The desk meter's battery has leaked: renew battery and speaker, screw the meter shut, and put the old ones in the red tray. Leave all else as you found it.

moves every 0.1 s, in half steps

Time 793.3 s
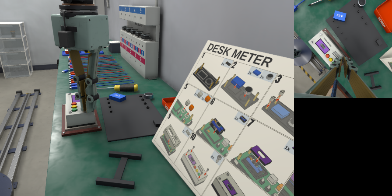C523 R459566393500600500592500460007e385392413

R500500500500420500500
R500500500500420500500
R500500500500420500500
R500500500500420500500
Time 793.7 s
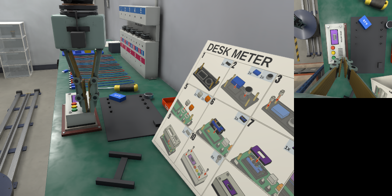C523 R459566393500600500598500520007e385392413

R500500500500420500500
R500500500500420500500
R500500500500420500500
R500500500500420500500
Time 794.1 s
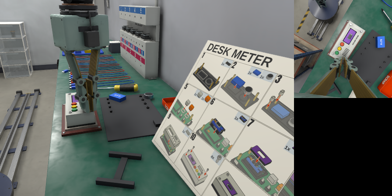C523 R459566393500600500568500573007e385392413

R500500500500440500500
R500500500500472500500
hold
hold
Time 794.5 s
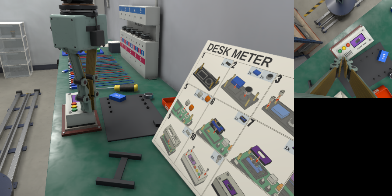C523 R459566393500600500545500589007e385392413

R500500500500502500507
hold
hold
hold
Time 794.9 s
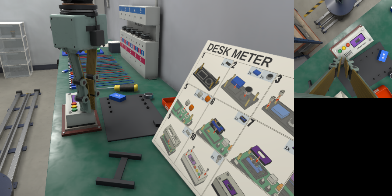C523 R459566393500600500545500589015e385392413

R500502500500506500500
R500500500500534500500
R500500500500564500500
R500500500500578500500
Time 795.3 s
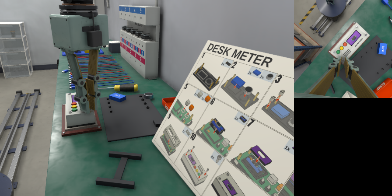C523 R459566393500600500566500575015e385392413

R500500500500580500500
R500500500500580500500
R500500500500578500500
R500500500500578500500
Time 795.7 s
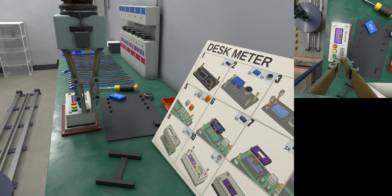C523 R459566393500600500595500530015e385392413

R500500500500580500500
R500500500500580500500
R500500500500580500500
R500500500500580500500
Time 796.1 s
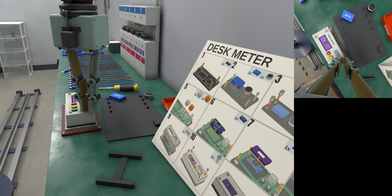C523 R459566393500600500593500462015e385392413

R500500500500580500500
R500500500500580500500
R500500500500578500500
R500500500500578500500
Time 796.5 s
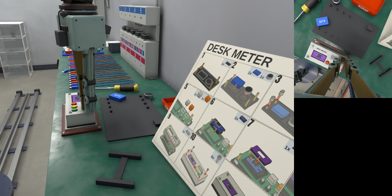C523 R459566393500600500554500416015e385392413

R500500500500580500500
R500500500500580500500
R500500500500580500500
R500500500500580500500
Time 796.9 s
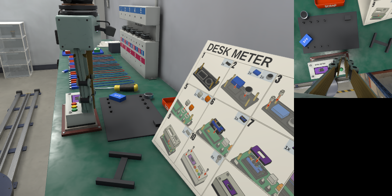C523 R459566393500600500495500400015e385392413

R500500500500578500500
R500500500500578500500
R500500500500580500500
R500500500500580500500
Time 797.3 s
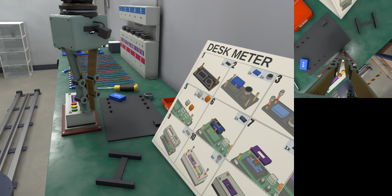C523 R459566393500600500445500416015e385392413

R500500500500580500500
R500500500500580500500
R500500500500578500500
R500500500500578500500
